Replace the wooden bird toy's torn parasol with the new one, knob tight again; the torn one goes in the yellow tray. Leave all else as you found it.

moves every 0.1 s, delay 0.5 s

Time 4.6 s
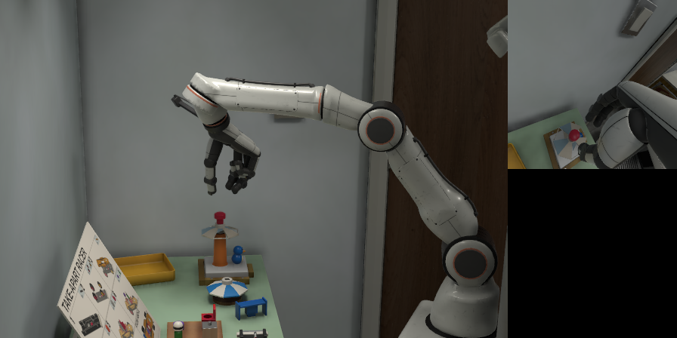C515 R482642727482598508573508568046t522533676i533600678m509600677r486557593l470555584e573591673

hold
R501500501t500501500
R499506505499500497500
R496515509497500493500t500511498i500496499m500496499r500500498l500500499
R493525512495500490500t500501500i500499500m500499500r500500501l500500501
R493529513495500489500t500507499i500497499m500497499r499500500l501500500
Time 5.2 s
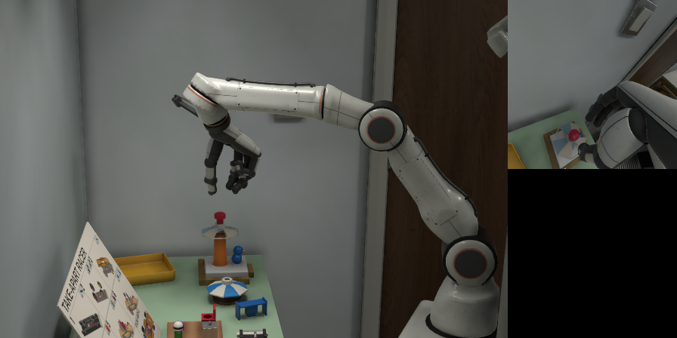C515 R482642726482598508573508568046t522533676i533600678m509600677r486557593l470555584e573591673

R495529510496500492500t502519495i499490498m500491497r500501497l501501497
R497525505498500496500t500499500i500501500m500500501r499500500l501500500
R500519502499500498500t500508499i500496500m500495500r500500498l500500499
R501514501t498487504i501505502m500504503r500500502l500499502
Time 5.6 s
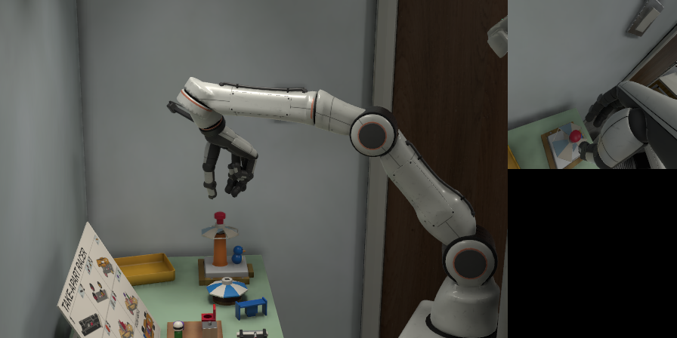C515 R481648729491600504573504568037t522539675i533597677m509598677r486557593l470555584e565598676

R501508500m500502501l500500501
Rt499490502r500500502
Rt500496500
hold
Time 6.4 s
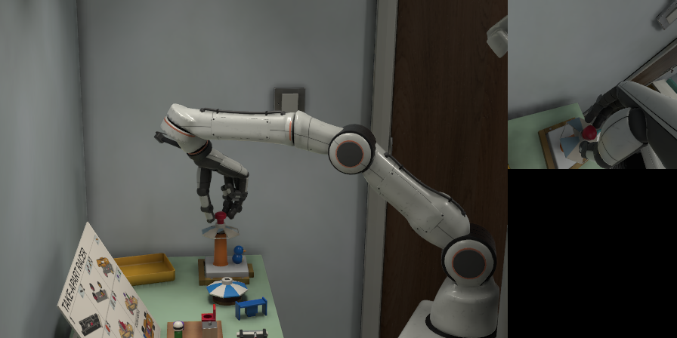C515 R479662732500600500574500568040t521536677i534597678m509596678r486557594l470556585e558606679

R502499500500498500500t500505500i500494500m500495500
R501499500500497500500t499500500i500494500m500495500
R501499500500496500500i500494500m500495500
R502499500500494500500t500506498i500497499m500498499
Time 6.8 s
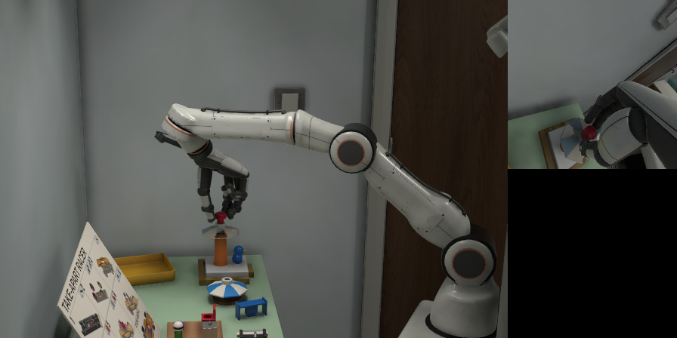C515 R480662732500600500573500569030t522541677i534592678m509592678r486557594l470556585e559605679

R502499500500492501500t501518495i499494497m500495497r500500497l501500497
R501499500500488501500t502528491i498491496m500491495r500500496
R501499500500483500500t502530491i497488496m500489495r500500496l501501496
R502499500501477500500t502528491r500500496l501501496
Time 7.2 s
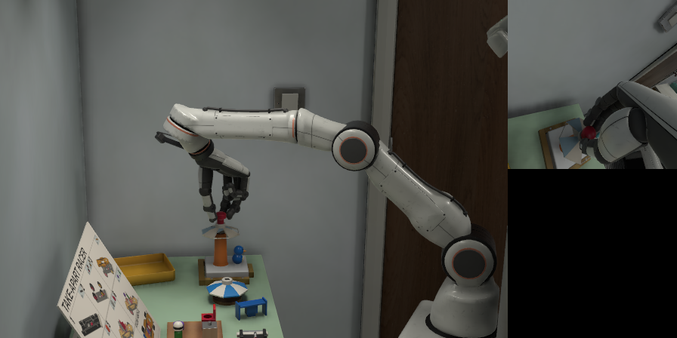C515 R480662732500600500570500571024t522542677i534586679m509587678r486557594l470556585e560604679

R502498500500472501500i498487496m499488495r500500496
R502498500500466501500r500501496l501501497
R503498501500463501500r500501496l500501497
R503498501500465502500
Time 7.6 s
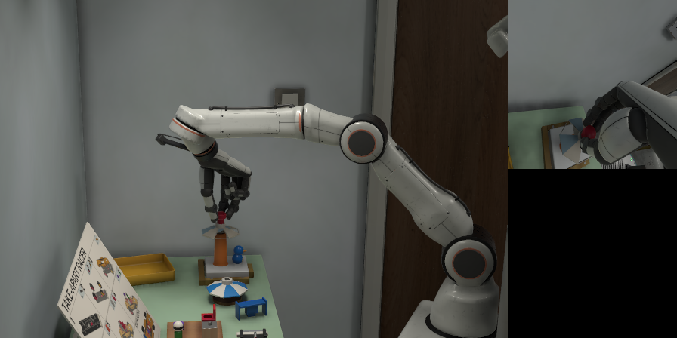C515 R480662732501600500555500583019t522545676i534586678m509586677r486557590l470556581e566597676

R502498502500468502500r500501496l500501497
R502497502500464502500
R502497502500459501500r499501497l500501497
R502497502500460502500
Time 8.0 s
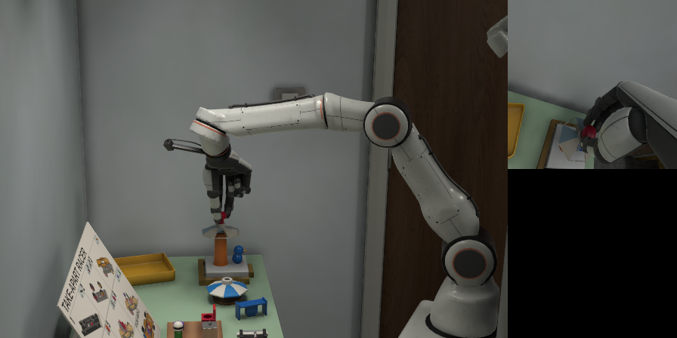C515 R480662732501600500510500599019t522546676i534586678m508586677r486558585l470557577e580586673

R502498502500464502500r499502498
R502498502500470502500
R502498501500474502500
R502497501500476502500
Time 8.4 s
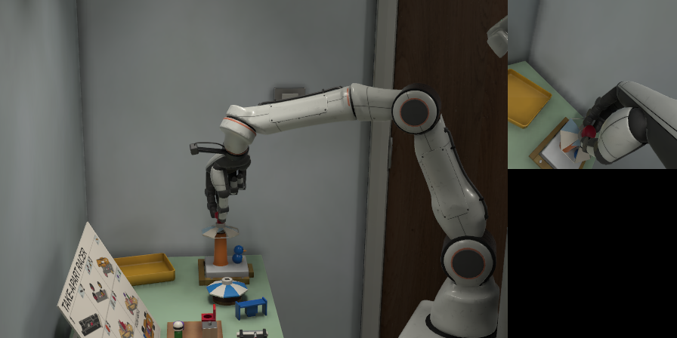C515 R480662732501600499464501593019t522546676i534586678m508586677r486558582l470558574e591581672

R501497501499478501500
R501497501499479501500
R501497500500479501500
R501497500500478502500
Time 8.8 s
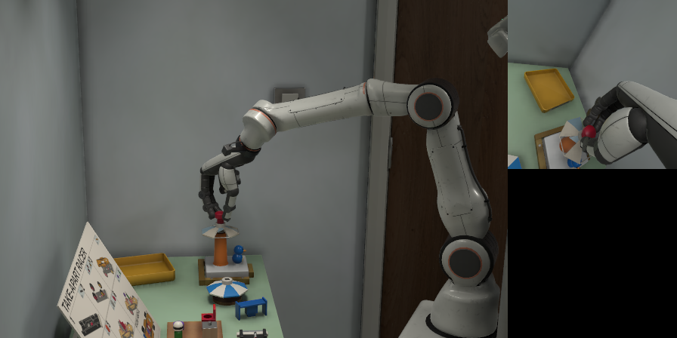C515 R480662732501600500424501565019t522546676i534586678m508586677r486560580l469559573e600578672

R500497501499477501500
R501497502499476501500
R501497501499475501500
R501497500499476501500
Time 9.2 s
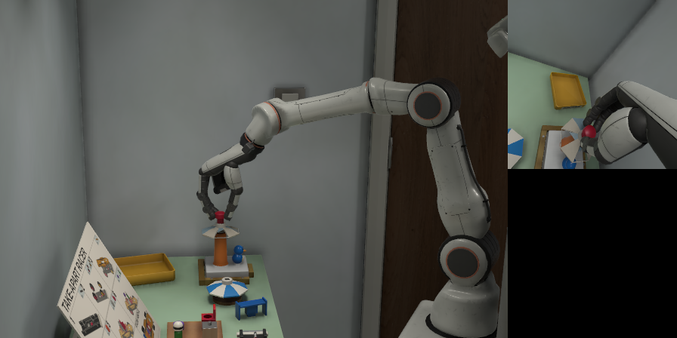C515 R480662732501600500407500536019t522546676i534586678m508586677r486560580l469559573e601578675

R501497501499480501500
R501498500499488500500
hold
R501498500500499500500
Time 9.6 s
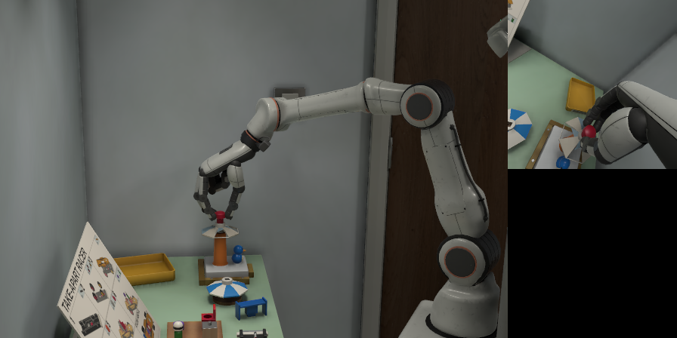C515 R480662732500600501400500498019t522546676i534586678m508586677r486560580l469559573e597580680

hold
hold
hold
hold
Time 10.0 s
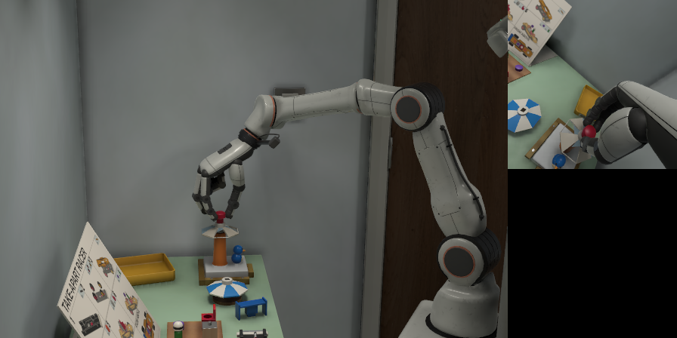C515 R480662732500600500402500478019t522546676i534586678m508586677r486560580l469559573e594582684

R501497500t501526491i497486495r500501499
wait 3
R501497499500501500500t501513497i499493498m500494498
R501497499500503500500t501500500i501500500m500499500
R501497499500505500500t500499500i500501500m500501500
R501498500500507500500t500499500i500502500m500502500
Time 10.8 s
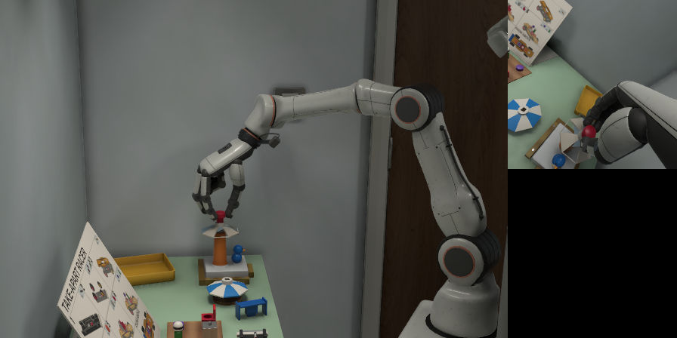C515 R480662732500600500402500478019t522546676i534586678m508586677r486561579l469559572e594582684

R501498500500513499500t500499500i499502500m500502500
R501500500500520498500t500498500i499502500m500503500
R500500500500524497500t499494500i499507500m500507500r500500504l500500503
R500500500500525496500i499508500m500506500r500498505l500498504
R500499501500524495500i500506500r500497510l501497508
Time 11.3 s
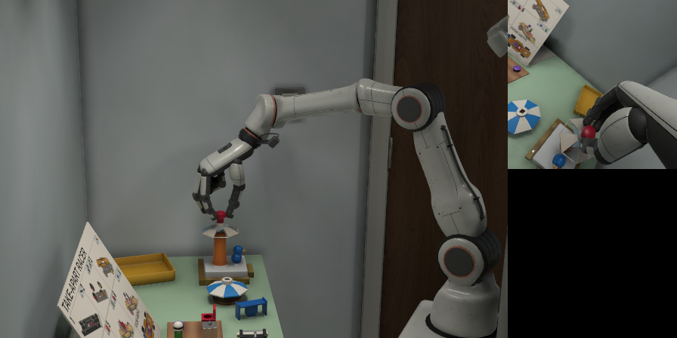C515 R480661732500600500401500484023t522544677i535587678m508588678r486561579l469559572e595581683

R500499501500524495500i500501500m501501500l501498507
R500500501499526494500r500500505
R501501501497529492500r500500503l500500502
R500500502495534491500i500499500r500500503l500500502
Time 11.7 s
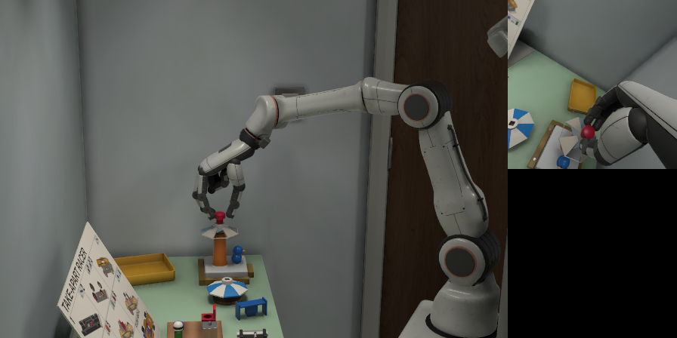C515 R480661732503600498401503514032t522540677i534593678m508593678r486560582l469559574e598579678

R500500502494539491500
R501501503492545492500r500500502l501500502
R503501503491548493500
R504501502492549495500l501499501
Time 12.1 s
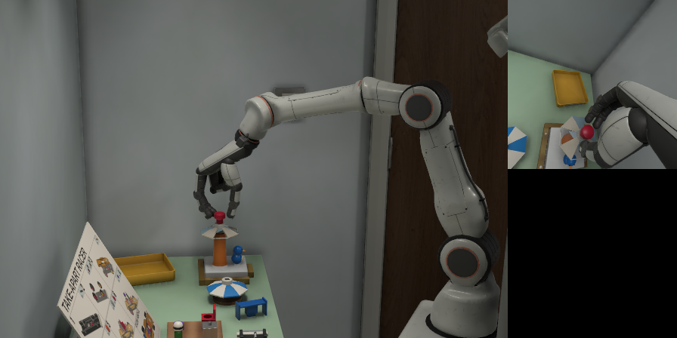C515 R480661732509599493414511550037t521538677i533596678m509595678r486558590l469556582e595580677

R504501500494549497500
R505501499497550498500
R505500499499551498500
R505500497499550498500
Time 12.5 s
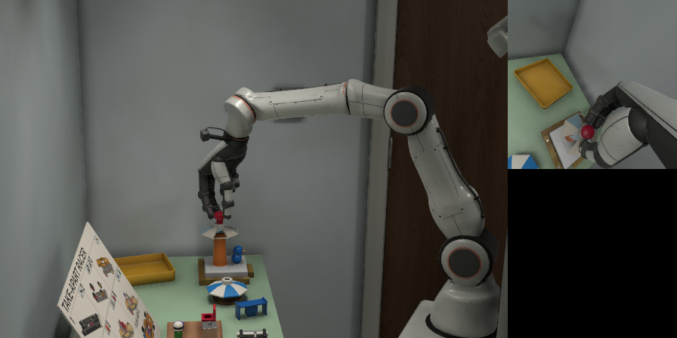C515 R480661733509596475460527588037t521537677i533595678m509595678r486558593l469556584e585585680

R504501496499550499500
R503501496499550499500
R503501495498550498500
R502501495498549498500
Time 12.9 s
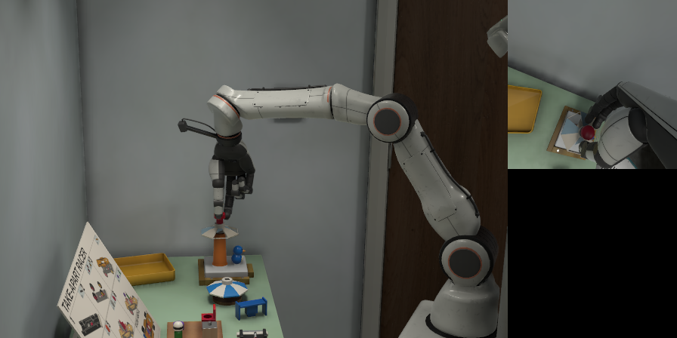C515 R480661733490594467522534591037t521537677i533595678m509596678r486557594l470555585e579588681

R502501495498550499500
R501501495498550499500
R500500496498549499500
R499500496499547500500
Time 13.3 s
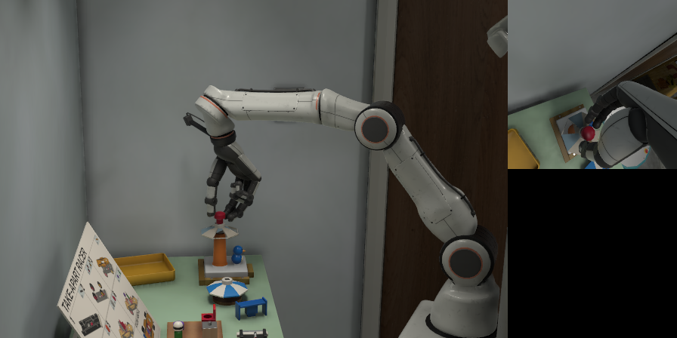C515 R480661732469594483578535551037t521537677i533595678m509596678r486557594l470555585e572594683

R500500497499543500500
R500500497498534500500
R500500499498524501500
R500500499499513501500
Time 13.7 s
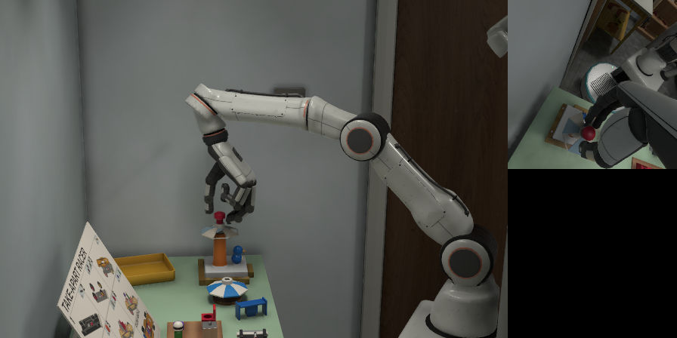C515 R480661732467594510590535475037t521537677i533595678m509596678r486557594l470555585e564603688

hold
hold
R501499500
hold
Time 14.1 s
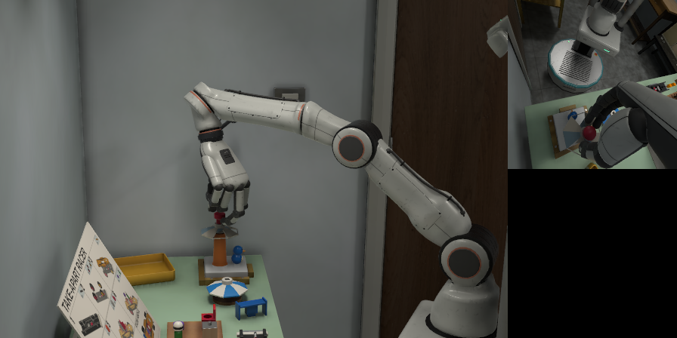C515 R480661732478594527562534429037t521537677i533595678m509596678r486557594l470555585e562606691

hold
hold
R501500500
hold
hold
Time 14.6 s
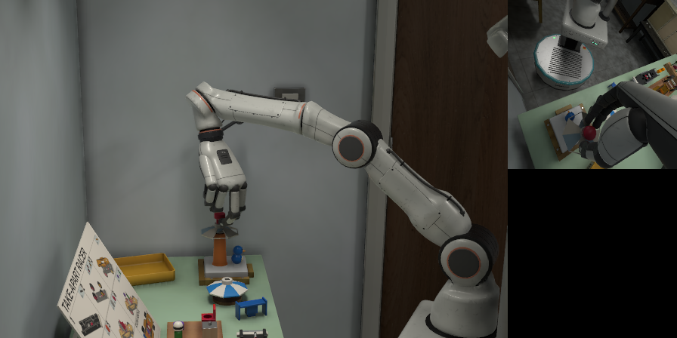C515 R480662732479594528556534425037t521537677i533595678m509596678r486557594l470555585e562606692

hold
R501499500500499500500t500506500i500494500m500494500
hold
R501500500500498500500t500506500i500494500m500494500
R501500500500497500500t500505500i500494500m500499500
R501499500500497500500t500501499i500498499m500498499
R501499500500494500500t500508498i499496498m499495498r500500498l500501498
R502500500500484501500t501514496i499493497m499492497r500500496l501500496
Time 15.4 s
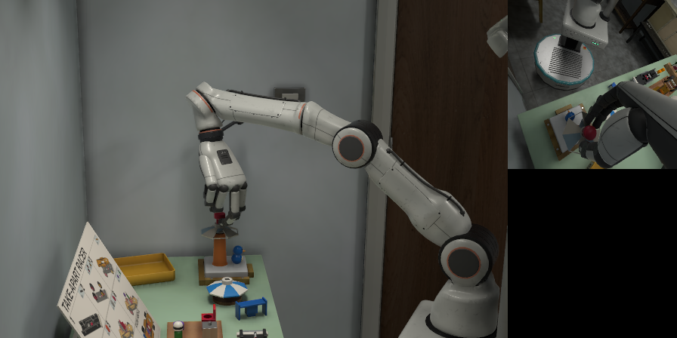C515 R480662732479594527557534425034t521539677i533594678m509594678r486557594l470555585e562606692

R503499501500473501500t501513496r500500496l501501496
R504499502500463500500t500513496r500500496l501501496
R503499503501455500500t500515495i499493498m500493497r500500496l501501496
R503499503501451500500t501517495i498492498m500492497r500500496
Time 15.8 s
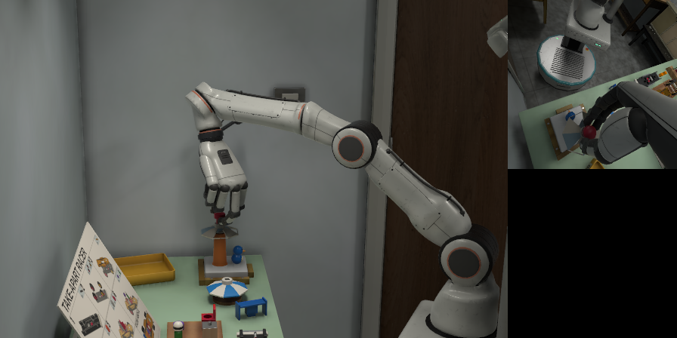C515 R480662732478594526560534428025t522543677i534589678m509591678r486557594l470555585e562606691

R502499503501449500500t501518495r500501496l500501497
R501499504501448500500r500501496l500501497
R501499504501447500500r500501496l500501497
R500499504501448500500
